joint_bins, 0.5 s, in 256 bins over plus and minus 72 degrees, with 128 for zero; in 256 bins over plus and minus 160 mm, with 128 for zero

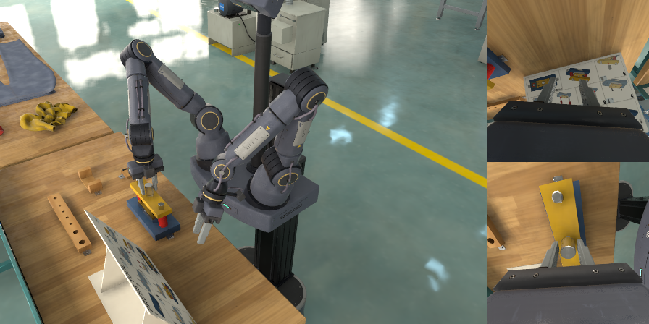R joints 21 33 47 119 -51 59 -21, 375 -133 138, 0 0 -100, -98 18 0, 35. L joints -21 8 -13 132 -51 26 24, 400 199 181, 42 0 -91, 37 91 17, 46. Torso joints 578. Base. Camera 911 948 1087, -55 -60 -58, -75 66 2

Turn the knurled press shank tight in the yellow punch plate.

141 138 147 128 117 139 32 81 128 128 128 128 128 128 128 107 128 128 128 128
